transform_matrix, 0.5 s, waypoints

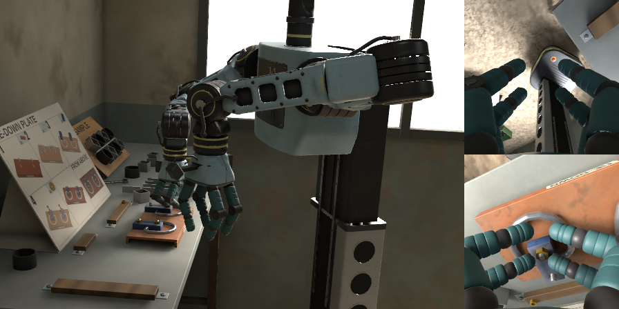R 308 -148 33, 1 0 -100, 66 75 1, 13, tips 19 -14 109, 19 15 109, -19 14 109, -19 -14 109. L 340 336 171, -1 1 -100, 47 -88 -1, 33, tips 19 25 131, 19 -25 131, -19 -25 131, -19 25 131. Base. Camera 591 1291 546, -28 -93 -24, -96 28 4
right matrix: -0.752 0.659 0.007 0.308 0.659 0.752 0.003 -0.148 -0.003 0.007 -1.000 0.033; gripper: 0.013; thumb: 0.019 -0.014 0.109; index: 0.019 0.015 0.109; middle: -0.019 0.014 0.109; ring: -0.019 -0.014 0.109
left matrix: 0.882 0.471 -0.005 0.340 0.471 -0.882 0.009 0.336 0.000 -0.010 -1.000 0.171; gripper: 0.033; thumb: 0.019 0.025 0.131; index: 0.019 -0.025 0.131; middle: -0.019 -0.025 0.131; ring: -0.019 0.025 0.131
base: 0.000 0.000 0.000

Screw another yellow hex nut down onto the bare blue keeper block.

right matrix: -0.839 -0.545 -0.002 0.306 -0.545 0.839 0.003 -0.170 0.000 0.003 -1.000 0.032
left thumb: 0.019 0.024 0.131; middle: -0.019 -0.026 0.131
